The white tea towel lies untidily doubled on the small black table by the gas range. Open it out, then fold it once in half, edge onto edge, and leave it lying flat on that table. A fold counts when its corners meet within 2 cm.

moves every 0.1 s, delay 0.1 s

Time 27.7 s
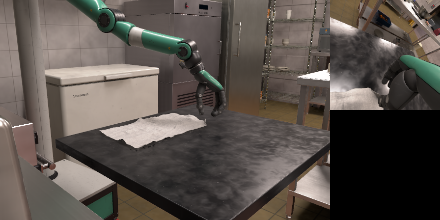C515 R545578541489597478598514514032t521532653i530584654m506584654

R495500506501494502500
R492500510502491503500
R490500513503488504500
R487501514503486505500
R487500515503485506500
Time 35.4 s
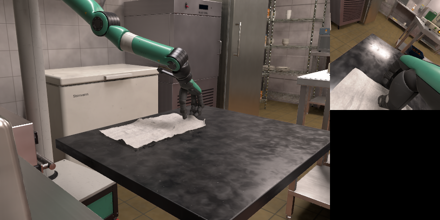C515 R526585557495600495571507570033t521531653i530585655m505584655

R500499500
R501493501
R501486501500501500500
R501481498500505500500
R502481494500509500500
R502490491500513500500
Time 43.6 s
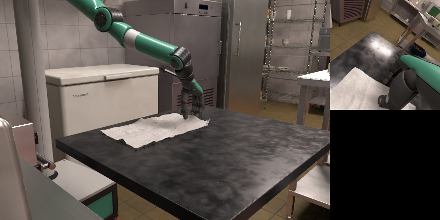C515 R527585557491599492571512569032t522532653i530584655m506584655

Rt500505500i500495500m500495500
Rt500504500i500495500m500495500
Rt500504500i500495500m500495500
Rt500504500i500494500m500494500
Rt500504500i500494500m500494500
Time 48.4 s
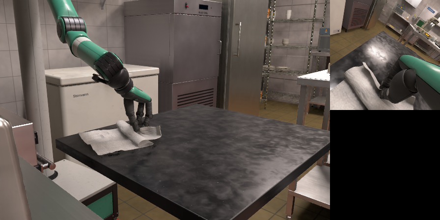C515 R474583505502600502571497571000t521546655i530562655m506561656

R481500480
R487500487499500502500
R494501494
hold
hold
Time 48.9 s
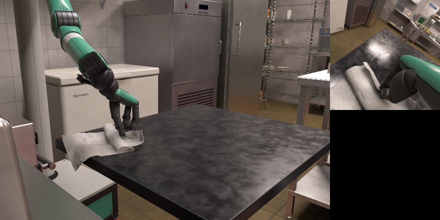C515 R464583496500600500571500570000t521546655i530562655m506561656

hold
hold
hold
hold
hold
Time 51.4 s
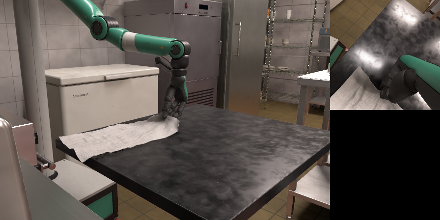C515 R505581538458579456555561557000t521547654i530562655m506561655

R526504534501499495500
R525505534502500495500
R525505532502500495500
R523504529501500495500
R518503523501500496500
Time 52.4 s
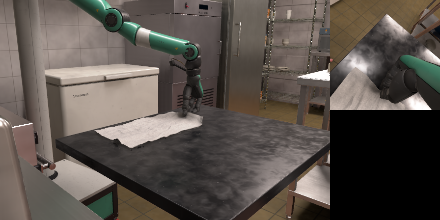C515 R524585562468584457560553559000t521547654i530562655m506561655

hold
hold
R499498498502500498500
R498496497505501496500
R496494496509501494500
R496492495512501491500
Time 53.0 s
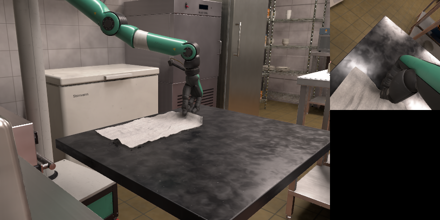C515 R524583561472588462563547562000t521547654i530562655m506561655

R494492493514501490500
R493492493515501490500
R494491492515501490500
R493492492515501489500
R492493491515500488500
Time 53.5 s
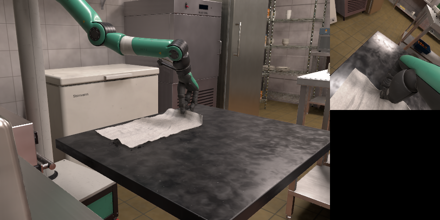C515 R522579559490599488571516569000t521546655i530562655m506561656

R490494490514500488500
R489495489514500488500
R488496488514500488500
R487496486513500488500
R483498484512500488500
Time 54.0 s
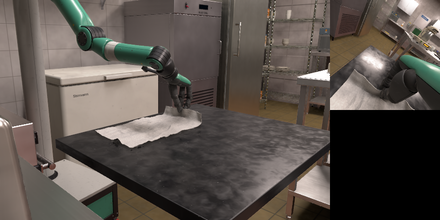C515 R517576554514598514570480569000t521546655i530561654m506561655

R476499477509500491500
R470500469506500495500
R469501468503500498500
R472501471
R478501479501500500500
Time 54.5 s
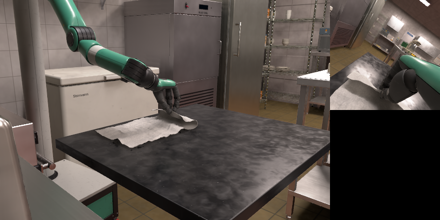C515 R502575540527593525566463565000t521546655i530561654m506561655

R486500486
R493500493
hold
hold
hold
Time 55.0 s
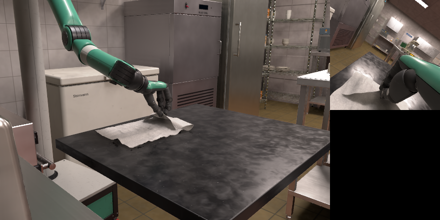C515 R497575535527593526566462565000t521546655i530561654m506561655

R500500500
hold
hold
hold
R499500499497500502500
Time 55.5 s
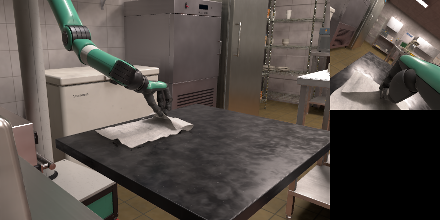C515 R497575535527593526566463565000t521546655i530561654m506561655

R499501499494500505500
R498501499490499507500
R497501497487499509500
R497500497486500510500
R496501497485500511500
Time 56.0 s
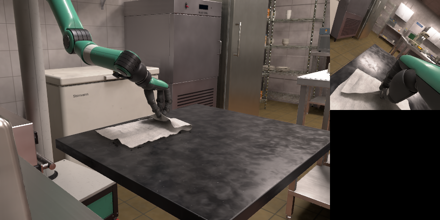C515 R495576533514598510569483570000t521546655i530561654m506561655

R495502495485499511500
R491503491486500510500
R483503482488500507500
R475504474491500505500
R473505471494500504500
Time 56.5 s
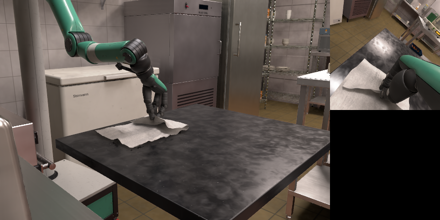C515 R488578526497599485570513571000t521546655i530562655m506561655

R475504473495500503500
R480503479496501502500
R487502487
R493501493499500501500
hold
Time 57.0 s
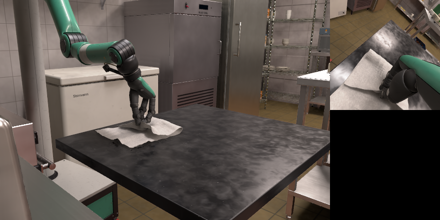C515 R477580514493597479570520569000t521546655i530562655m506561655

hold
hold
hold
R495500495
R489501489500501500500
R483502483501501500500
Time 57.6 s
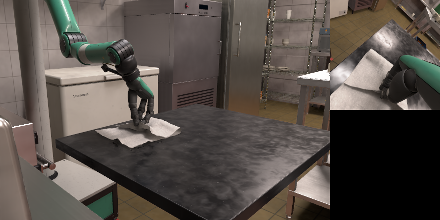C515 R475580512493597478569521569000t521546655i530562655m506561655

R479502479502501500500
R477503477503502499500
R477504478504502498500
R482503482504502498500
R487502488503502498500
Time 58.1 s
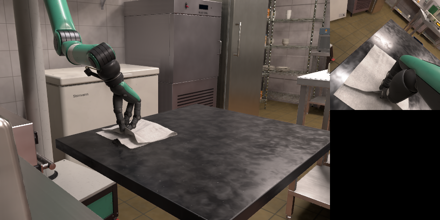C515 R463582501494599484572515568000t521546655i530562655m506561655

R493501494502501499500
hold
hold
hold
hold
R500501499501500499500
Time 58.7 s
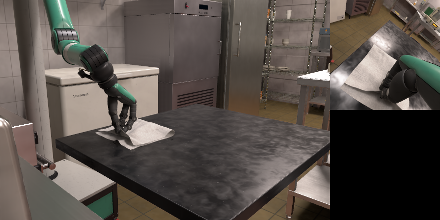C515 R461582499495599487573512567000t521546655i530562655m506561655

R497502495504501497500
R494504491507503494500
R494505490509503493500
R494504490509502494500
R496502493505501496500
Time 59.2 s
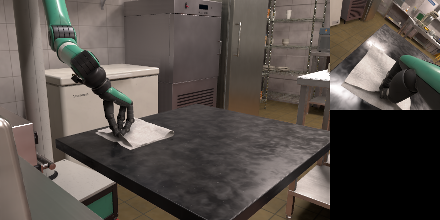C515 R459584496504600498576498565000t521546655i530561654m506561656

Rt501513496
Rt501506497i500501500m500503499
Rt501493499i500508500m500513499
Rt501485499i500518500m500519500
Rt501484499i500523500m500522500
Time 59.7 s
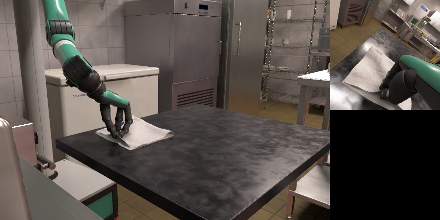C515 R458584495506600501576495565000t520545654i530563655m506565654

Ri500520500m500514500
Rt500495500i500510500
Rt500499500
hold
hold
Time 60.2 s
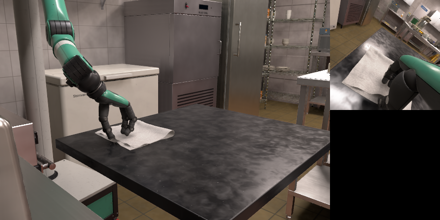C515 R458584495506600501576495565037t521530653i530586655m506586655

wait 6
R499493498500501501500
R499486496500503501500
R503487491499507502500
R508493486498512505500
R511497483497515506500
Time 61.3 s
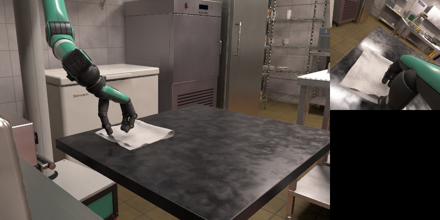C515 R459580492503600499581498559037t521530653i530586655m506586655

R512499483497516506500
R513499483497516505500
R513500483496516505500
R511501483496515506500
R510504485497513505500
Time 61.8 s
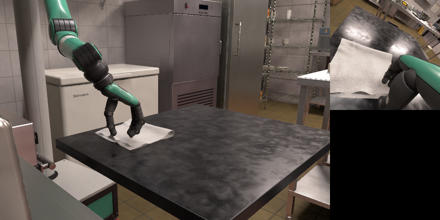C515 R465580482490599495594511531037t521530653i530586655m506586655

R507508490498509503500
R503511496498504501500
R501508498
R500502499499500500500
R500499500
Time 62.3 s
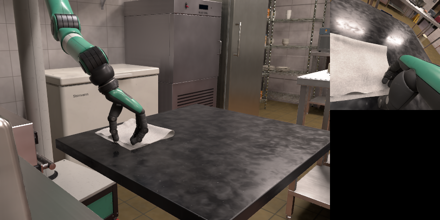C515 R467583478485599493597516520037t521530653i530586655m506586655

hold
hold
R500501500
R500502500
hold
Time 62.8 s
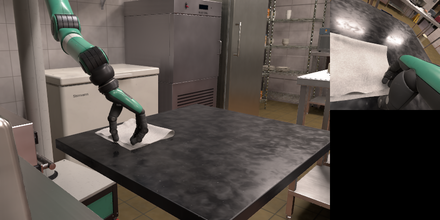C515 R467584478485599493597516520037t521530653i530586655m506586655

R500501500
R499502500
R499503500
hold
R499502499
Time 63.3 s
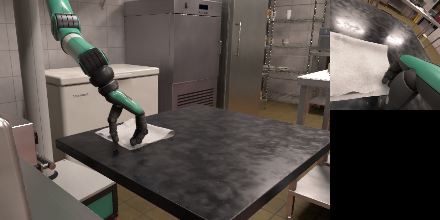C515 R467585478485599493597516520036t521530653i530586654m506586655

R497503497
R496502496
R495502496
R494501495
R494501495
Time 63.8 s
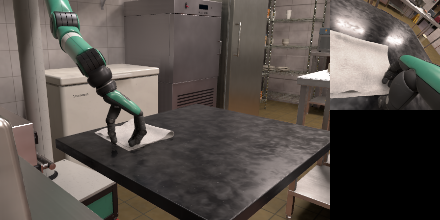C515 R465585476486599493597515520036t521530653i530586654m506586654

R495501496
R497501497
hold
hold
hold
R499493502500499500500t500501500
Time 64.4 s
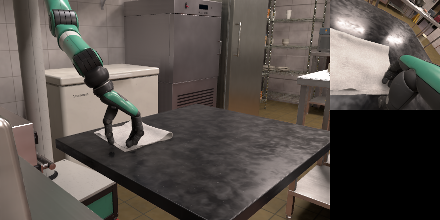C515 R463585475486599493597515520036t521530653i530586654m506586654

R497487504501498500500t501505500i500497500m500498500
R493486509502493498500t500501500i500499500m500499500
R490488515503487496500t500504500i500498500m500498500
R488492519504485495500t500499500
R487494519504485496500
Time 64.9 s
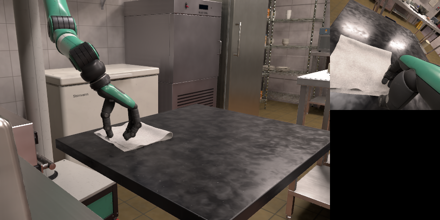C515 R461579479490599494594512531032t522532653i530585654m506585654

R488495518504485496500
R489495517504485496500
R491496513504488497500
R493498510503492498500
R496499505
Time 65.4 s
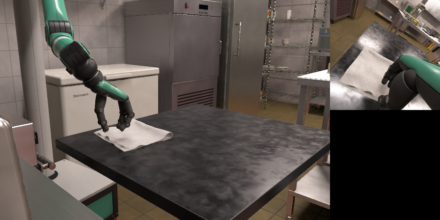C515 R455576489499600499582501557032t521532653i530584654m506584654

R499499502501499500500
hold
hold
R502500499500506500500t500502500i500498500m500497500
R503500497500513500500t500504500i500495500m500495500
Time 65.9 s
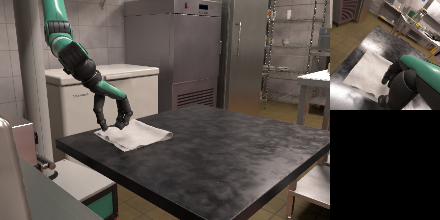C515 R454576490500600500581500558032t521532653i530584654m506584654

R502500496500517500500m500495500
R503500495499519500500t500504500i500495500m500495500
R503501496499519500500t500503500
R503501496499519500500t500503500
R503500495499519500500t500501500i500498500
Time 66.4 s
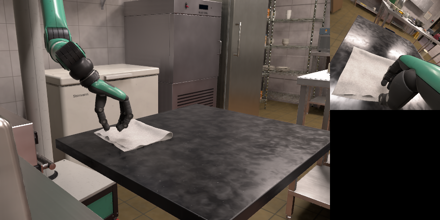C515 R456576488499600500595501530021t522537653i530578655m506577655

R504500495500519500500t500505499i500496499m500498499
R504501496500518500500t499500500i500499500m499500500
R503501496499518500500t500504499i500498499m500499499
R503500495499519500500t500499501i500502501m500501501
R503501496499519500500
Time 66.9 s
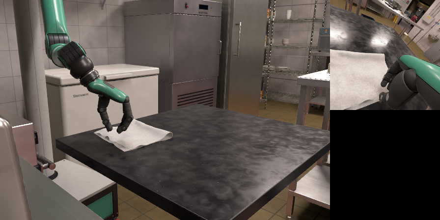C515 R458577485498600500600502494016t521540653i530575654m506576654

R503501496499519500500
R504501496499519500500
R504501496500518501500
R503501496500518501500
R503501495499519500500
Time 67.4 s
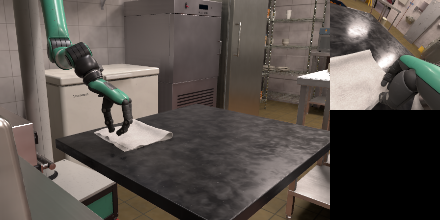C515 R460577483498600501591503458018t522539653i530577655m506577655

R503502496499519500500
R503501495499519501500
R504501496500519501500
R504502496500519500500
R503502496499518500500
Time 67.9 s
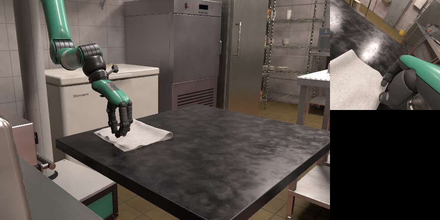C515 R461578480497600502567503426018t522539654i530577655m506577655

R503502496500518501500
R504502496500519501500
R504502495500519500500
R503501495500519500500
R503502496500519501500
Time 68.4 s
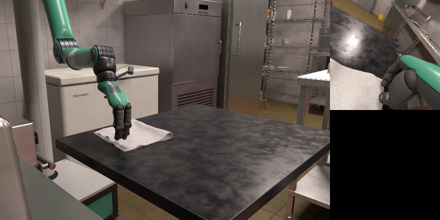C515 R463579477498600503536504407018t522539653i530577655m506577655

R504502496499519501500
R504502495499519500500
R503502496500518500500
R503502496500518501500
R503502495501519501500
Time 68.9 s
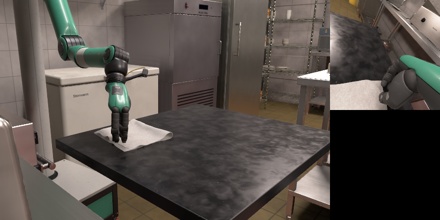C515 R465580475499600504500504400018t522539653i530577655m506577655

R504502495501519500500
R504502496500519500500
R503503496500519501500
R503503495500518501500
R503502496500517500500
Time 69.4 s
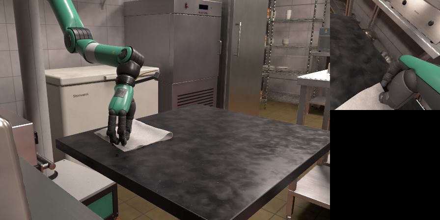C515 R467582472500600505467505406018t522539654i530577655m506577655

R502502497500515500500
R502501498500508500500
hold
R500499500
hold
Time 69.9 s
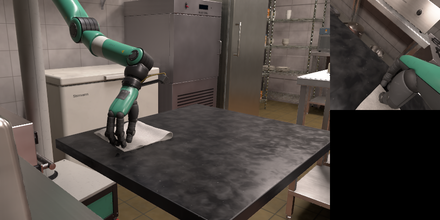C515 R468583471501600505448505415018t522539653i530577655m506577655

hold
R500503500
R501505501
R501505501
R501503501
R500503500
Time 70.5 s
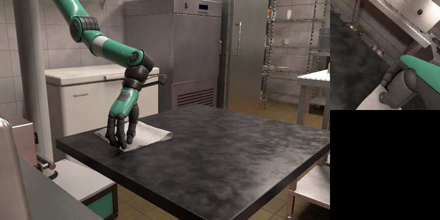C515 R468585471501600505449505414018t522539654i530577655m506577655

R500503500
R500504500
R500504501
R500504501i500501500
hold
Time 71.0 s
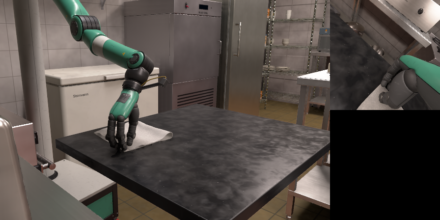C515 R468586471501600505448504414017t522539654i530575655m506577655

Ri500502500
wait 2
Ri501503501
R499504501500500501500
Rt500502499i500502500m500499499
R499504500t500507498i500499500m500497499
R498503499t501511497i500496499m500496498
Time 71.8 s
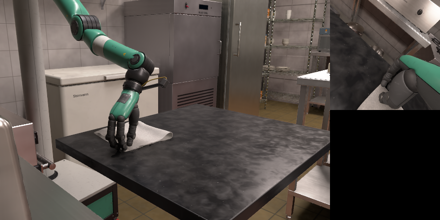C515 R468586471500600504448503414016t521539653i530575654m506576654

R498503499t501512497i500495499m500496499
R498503499
R498503499
R498503499i500499500m500499500
Rt500502500m500498500
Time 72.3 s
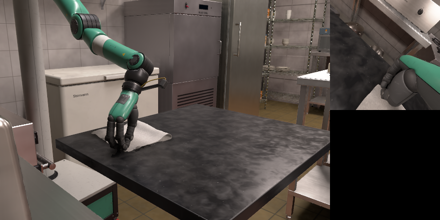C515 R467586470500600504448504414000t522551650i530569652m506572653

hold
Rt500503499i500499500
Rt500504499m500498499
R500500500
R499499501
R499498501t500499500i500502501m500502500
R499497501t500483503i500515503m500515502
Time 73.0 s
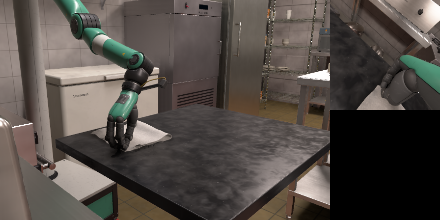C515 R467586469500600504448504414000t522553650i530569652m506570653

R500495500t500468503i500523502m500526502
R500495500t499464502i500529501m500529501
R500492499i500522500m500518500
R500490500m500510500
R500485501
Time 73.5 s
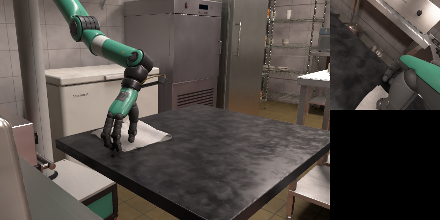C515 R467583469500600504448504414065t521516653i530601655m506601655

R499478503m500502500
R497472505
R496468508
R495467509
R495469509
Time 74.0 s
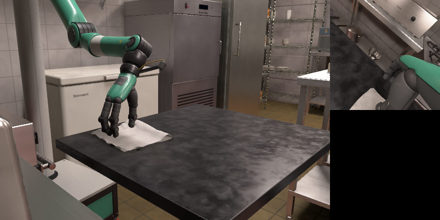C515 R466570472500600504448504414070t521513653i530603655m506603655

R496474508
R498481506
R498489504
hold
hold
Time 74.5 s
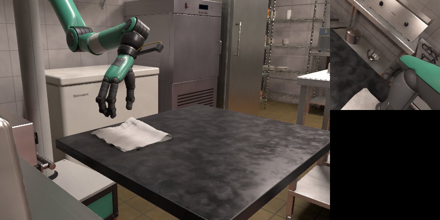C515 R464558476500600504448504414070t521513653i530603655m506603655

hold
hold
R502501507500501500500
R503504516500503500500
R505506526500504500500
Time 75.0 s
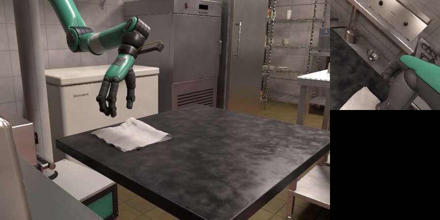C515 R465558479500600505447504416070t521513653i530603655m506603655

R506508534500505500500
R507510541500506500500
R508510543500507500500
R509510544500507500500
R509511545500506500500
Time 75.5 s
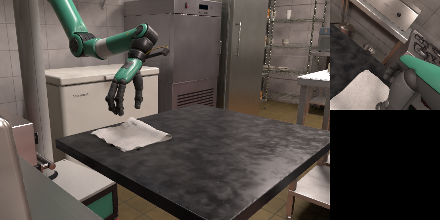C515 R469563499501600503438503422070t521513653i530603655m506603655

R508511545500506500500
R508511545500507500500
R509511545501507500500
R509511543501506499500
R508513539500505499500
